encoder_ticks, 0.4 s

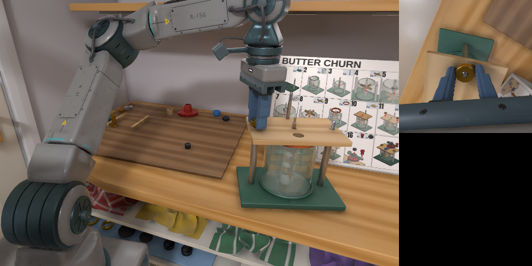R joints -5 49 -109 98 47 99 141, 287 -354 178, 0 0 -100, 91 42 0, 30. Torso joints 393. Base. Camera -258 -333 390, 89 17 -42, 19 -98 0
1996,2610,807,3160,2579,3172,3653,30,393,0,0,2048

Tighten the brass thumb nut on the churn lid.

1966,2539,859,3157,2518,3119,3388,40,394,0,0,2049
